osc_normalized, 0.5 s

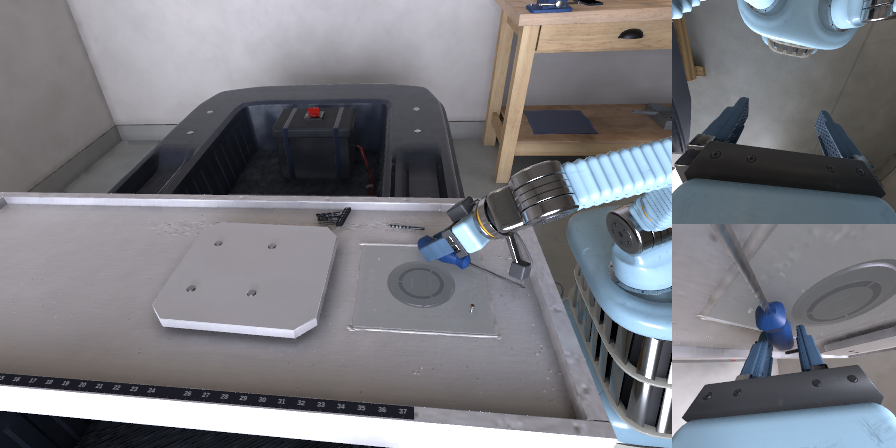R 318 -690 806, -38 -56 -74, 82 -57 1, 36. L 311 -32 961, 0 0 -100, 0 100 0, 94. Camera 925 -758 1298, -80 -14 -59, -13 99 -7

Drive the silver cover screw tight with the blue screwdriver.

[-0.035, -0.060, -0.033, 0.538, -0.356, -0.004, 0.24, 0.000, 0.000, 0.000, 0.000, 0.000, 0.000, -1.00]
